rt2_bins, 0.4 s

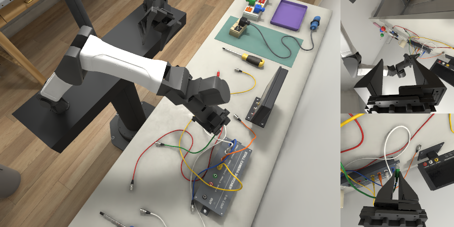R 587 -49 907, 57 19 -80, 19 91 36, 10. L 251 65 982, 53 -79 -31, 53 60 -60, 75. Camera 653 -348 1511, -30 36 -88, 81 58 -4

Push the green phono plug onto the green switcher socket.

0 173 56 138 66 73 135 255 128 128 128 128 128 128 0
